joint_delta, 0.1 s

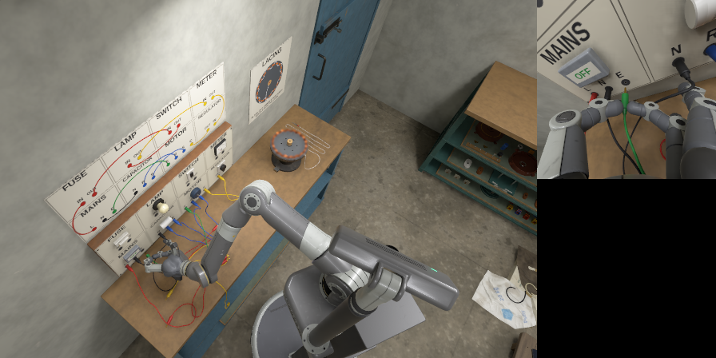R joints -26 74 39 105 30 -74 104, 487 600 937, 65 66 -39, 43 -73 -53, 4, tips 0 -17 160, 30 93 177, 0 11 162, -30 93 177. Torso joints 886. Base. Camera -119 443 2381, 47 -26 -85, -38 -92 7

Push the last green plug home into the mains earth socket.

R500500500500500500500496t500510494i500500500m500486492r500499500 B500500500
